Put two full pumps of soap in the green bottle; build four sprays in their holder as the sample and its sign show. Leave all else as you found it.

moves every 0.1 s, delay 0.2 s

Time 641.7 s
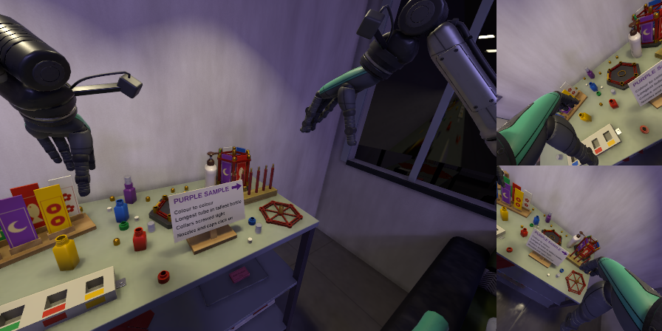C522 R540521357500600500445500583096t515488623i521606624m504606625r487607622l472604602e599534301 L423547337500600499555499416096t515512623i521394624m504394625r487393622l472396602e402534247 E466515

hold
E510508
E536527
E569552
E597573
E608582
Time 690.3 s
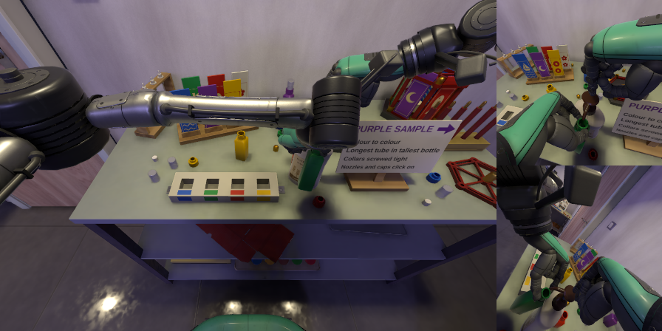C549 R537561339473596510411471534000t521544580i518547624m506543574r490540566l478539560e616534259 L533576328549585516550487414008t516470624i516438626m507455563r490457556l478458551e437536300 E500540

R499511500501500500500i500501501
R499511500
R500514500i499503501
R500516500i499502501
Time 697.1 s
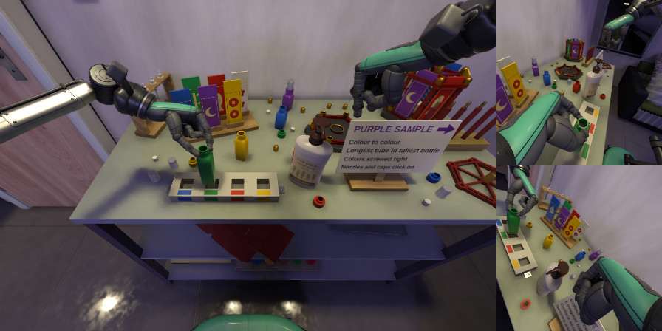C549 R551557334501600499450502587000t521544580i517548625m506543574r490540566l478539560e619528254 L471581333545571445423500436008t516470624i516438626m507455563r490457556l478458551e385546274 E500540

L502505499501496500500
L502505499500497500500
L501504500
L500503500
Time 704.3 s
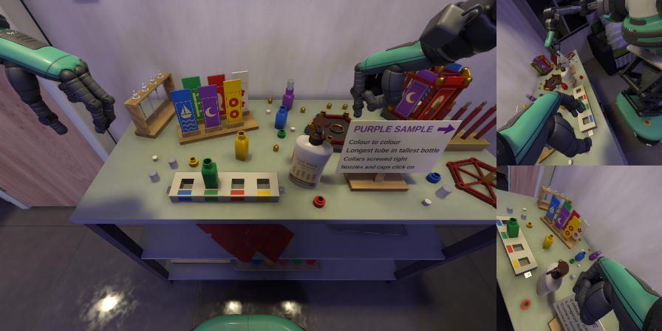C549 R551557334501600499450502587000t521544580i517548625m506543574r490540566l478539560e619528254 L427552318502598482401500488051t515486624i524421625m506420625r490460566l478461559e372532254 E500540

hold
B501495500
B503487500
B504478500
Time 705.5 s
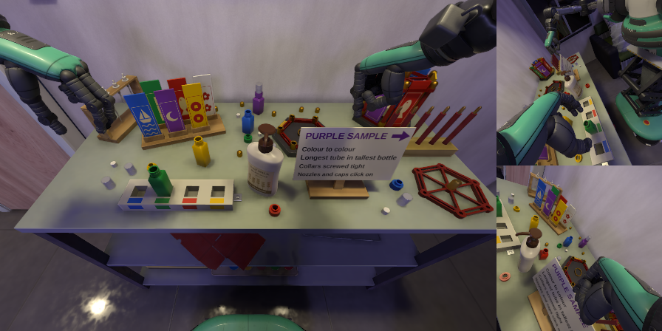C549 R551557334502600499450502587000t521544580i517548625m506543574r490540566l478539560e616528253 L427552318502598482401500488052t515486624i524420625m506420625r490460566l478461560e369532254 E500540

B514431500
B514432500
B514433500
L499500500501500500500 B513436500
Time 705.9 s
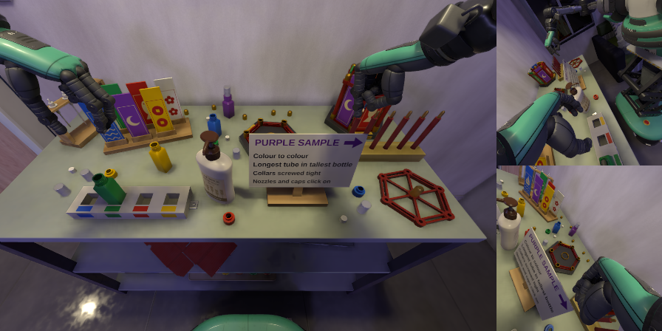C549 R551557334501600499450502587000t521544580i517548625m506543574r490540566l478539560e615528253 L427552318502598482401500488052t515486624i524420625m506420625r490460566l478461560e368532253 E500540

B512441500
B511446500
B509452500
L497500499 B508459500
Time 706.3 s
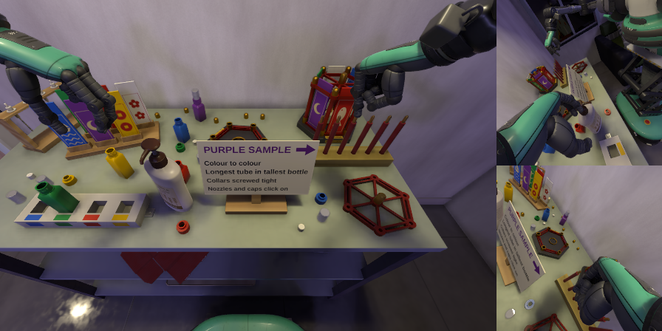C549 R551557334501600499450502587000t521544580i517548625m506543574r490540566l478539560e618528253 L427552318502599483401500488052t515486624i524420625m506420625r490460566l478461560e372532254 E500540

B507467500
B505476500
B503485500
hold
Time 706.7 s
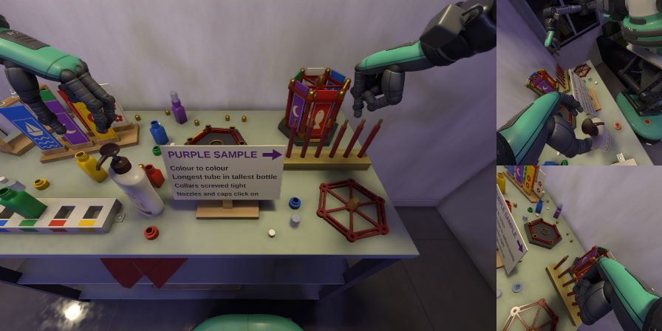C549 R550557334501600499450502587000t521544580i517548625m506543574r490540566l478539560e618528253 L427552318502599483401500488052t515486624i524420625m506420625r490460566l478461560e371532254 E500540

hold
hold
hold
hold
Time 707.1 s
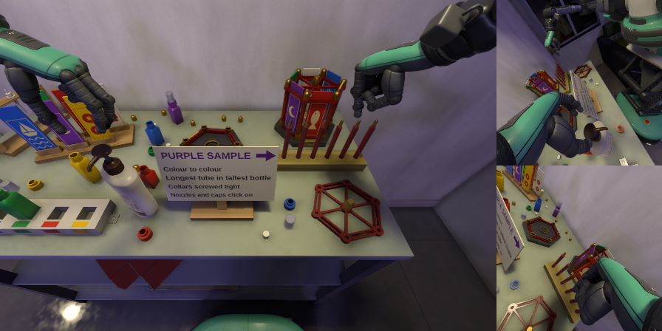C549 R551557334502600499450502587000t521544580i517548625m506543574r490540566l478539560e619528254 L427552318502599483401500488052t515486624i524420625m506420625r490460566l478461560e373532254 E500540

hold
hold
hold
hold
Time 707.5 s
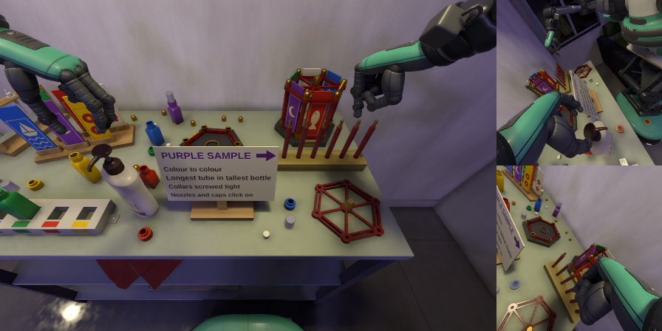C549 R551557334501600499450502587000t521544580i517548625m506543574r490540566l478539560e618528253 L427552318502599483401500488052t515486624i524420625m506420625r490460566l478461560e372532254 E500540

L501501500502503500500
L502502500503507500500
L502503500505511500500
L502504500506513500500
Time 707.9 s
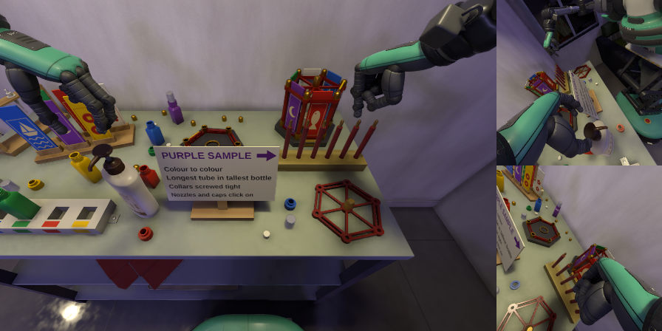C549 R551557334501600499450502587000t521544580i517548625m506543574r490540566l478539560e619528254 L427552318501599485400500493052t515486624i524420625m506420625r490460566l478461560e372533255 E500540

L501505499506513500500
L501506499505511500500
L501510500503507500500
L501513500501504500500
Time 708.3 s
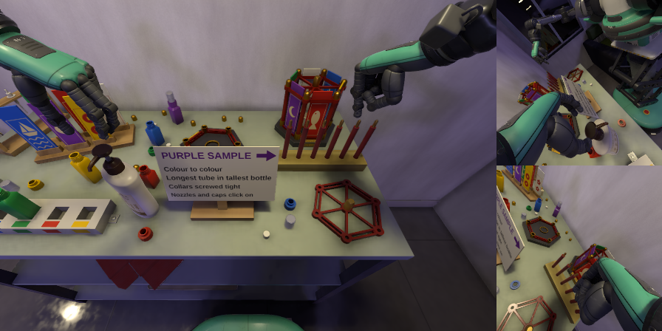C549 R551557334501600499450502587000t521544580i517548625m506543574r490540566l478539560e619528254 L428555318500600494401500511052t515486624i524420625m506420625r490460566l478461560e373533256 E500540

L500510500
L500504500500500500500
hold
hold
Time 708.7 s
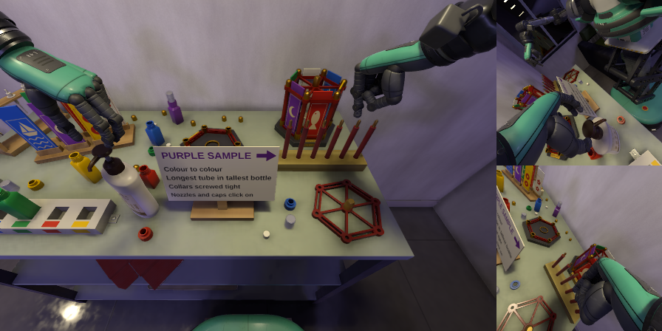C549 R551557334501600499450502587000t521544580i517548625m506543574r490540566l478539560e619528253 L428559318499600495401500515052t515486624i524420625m506420625r490460566l478461560e373534255 E500540

hold
L498507500
L497516500
L498521499
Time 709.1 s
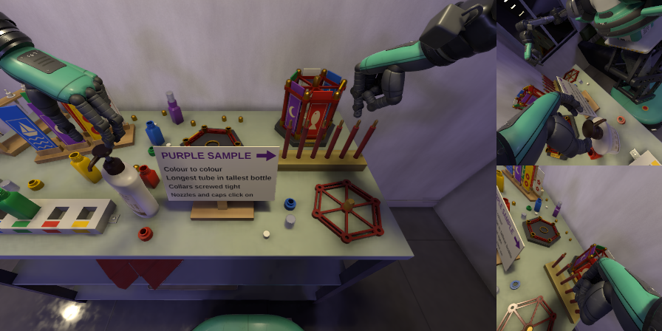C549 R551557334501600499450502587000t521544580i517548625m506543574r490540566l478539560e619528254 L428560318499600495401500514052t515486624i524420625m506420625r490460566l478461560e373535255 E500540

L499520499
L500520500
L500520500
L500519500501500500500
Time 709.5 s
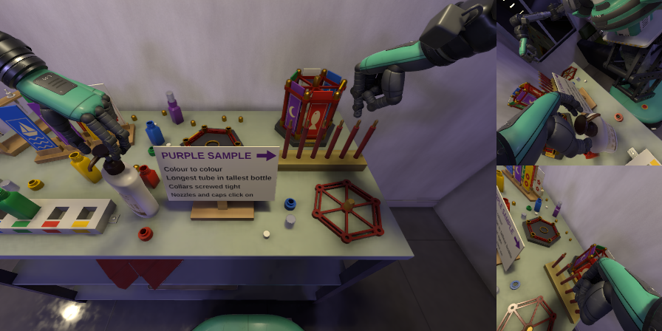C549 R551557334501600499450502587000t521544580i517548625m506543574r490540566l478539560e619528254 L427569318499600494401500514052t515486624i524420625m506420625r490460566l478461560e372536253 E500540

L500517500
L500511500
hold
hold
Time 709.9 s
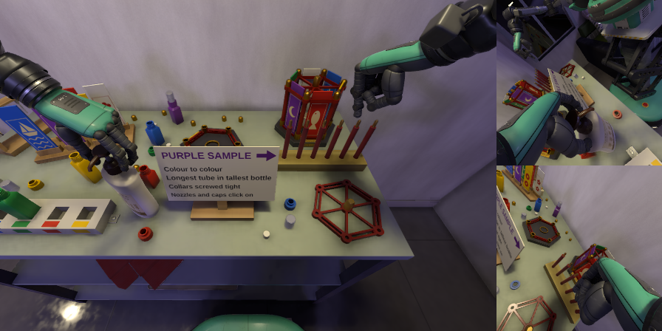C549 R551557334501600499450502587000t521544580i517548625m506543574r490540566l478539560e619528254 L427576318499600495401500514052t515486624i524420625m506420625r490460566l478461560e372538252 E500540

hold
hold
Lt500497500i500503500m500503500
Lt500494500i500505500m500505500
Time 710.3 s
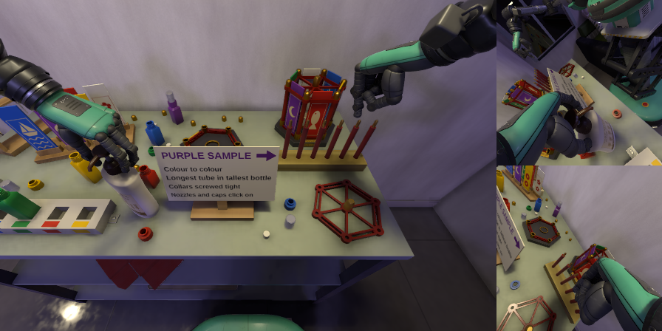C549 R551557334501600499450502587000t521544580i517548625m506543574r490540566l478539560e619528254 L427576318499600495401500514052t515486624i524420625m506420625r490460566l478461560e372538252 E500540

Lm500505500
Lt500495500i500505500m500505500
Lt500496500i500505500m500505500
Lt500496500i500505500m500505500
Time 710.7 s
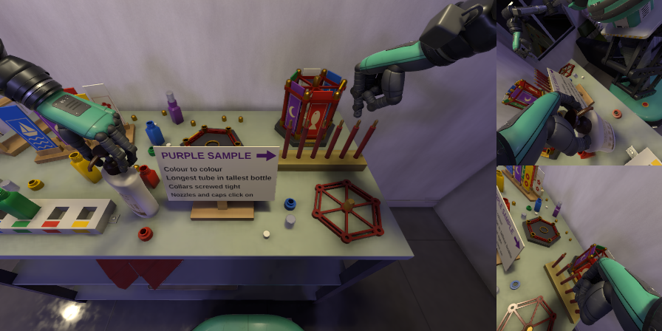C549 R551557334501600499450502587000t521544580i517548625m506543574r490540566l478539560e619528254 L427576318499600495401500514041t515481624i524425625m506425625r490460566l478461560e372538252 E500540

Lt500496500i500505500m500505500
Lt500496500i500505500m500505500
Lt500496500i500505500m500505500
Lt500495500i500501500m500505500
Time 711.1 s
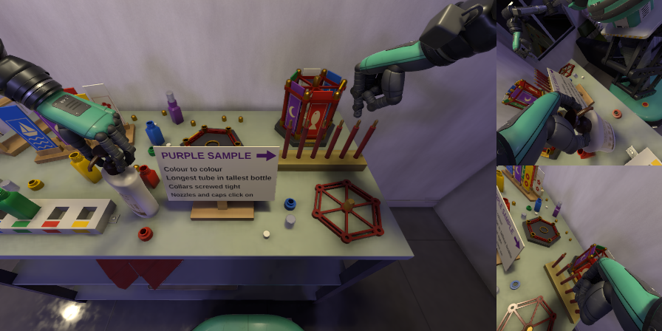C549 R551557334501600499450502587000t521544580i517548625m506543574r490540566l478539560e619528254 L427576318499600495401500514030t515476625i524431625m506431625r490460566l478461560e372538252 E500540

Lt500492498i499503499m500503498
Lt502478493i499510497m500510496r500500498l501499498
Lt504465486i498518494m499516492r500500497
Lt504463484i498519494m499518492l501499497
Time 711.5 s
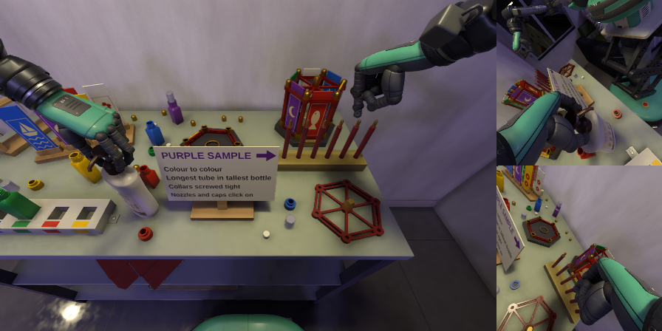C549 R551557334501600499450502587000t521544580i517548625m506543574r490540566l478539560e619528254 L427576318499600495401500514026t515474624i524432625m506433625r490460566l479461559e372538252 E500540

L500499499i497520493m499520491r500500497
Lm500519492r500500497l500500498
Ll500500498
Lr500500497l500500498
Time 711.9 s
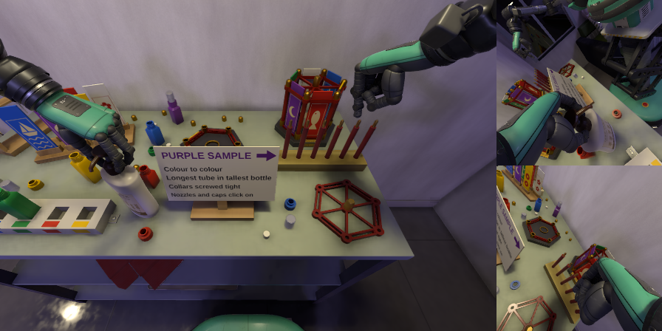C549 R551557334501600499450502587000t521544580i517548625m506543574r490540566l478539560e619528254 L427576318500600495401500514024t516472624i524433625m506433625r490460562l479460556e371538252 E500540

hold
Lr500499497l500499498
hold
hold
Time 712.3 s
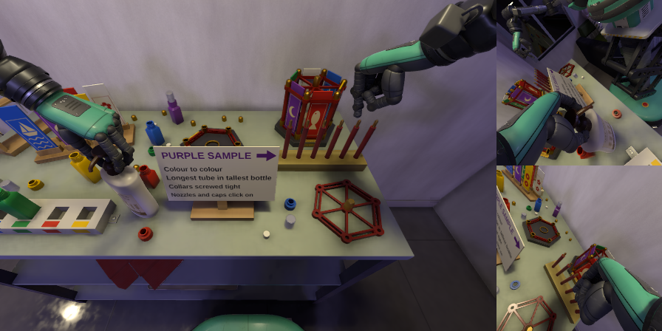C549 R551557334501600499450502587000t521544580i517548625m506543574r490540566l478539560e619528254 L427576318500600495401500514024t516472624i524433625m507433625r490460559l479460554e372538252 E500540

L501499500t504464484r500499498l500499498
hold
hold
Lr499499499
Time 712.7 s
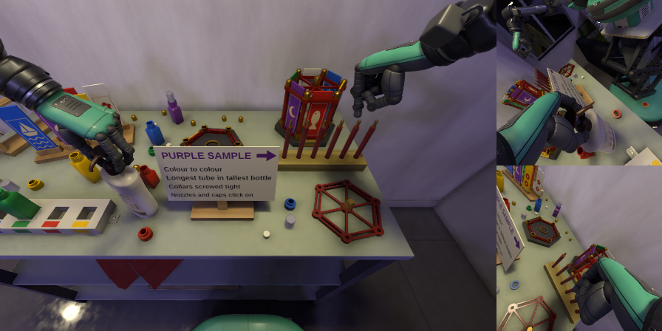C549 R551557334501600499450502587000t521544580i517548625m506543574r490540566l478539560e619528254 L427576318499600495401500514024t516472624i524433625m507433625r490459557l478459551e372538252 E500540

hold
L500494499
L500486499
L500477500500499500500
